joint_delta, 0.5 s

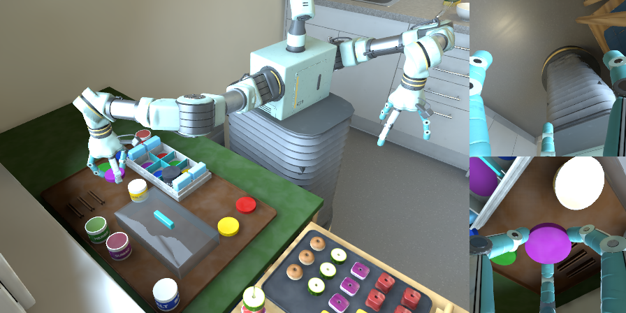R joints 124 57 64 88 40 105 64, -41 -712 856, 0 -1 -100, 40 -91 1, 51, tips 0 -33 145, 29 17 145, -29 16 145. L joints 115 11 -89 88 -106 119 -51, 452 -11 946, 0 0 -100, 0 -100 0, 142, tips 0 82 147, 71 -41 147, -71 -41 147. Torso joints 163. Base. Camera 799 -913 1547, -60 48 -63, 64 77 -2

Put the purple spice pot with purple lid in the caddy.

R408401584446582477578485t500538480i456474467m544474468 L500500500501500500501500 B500500500
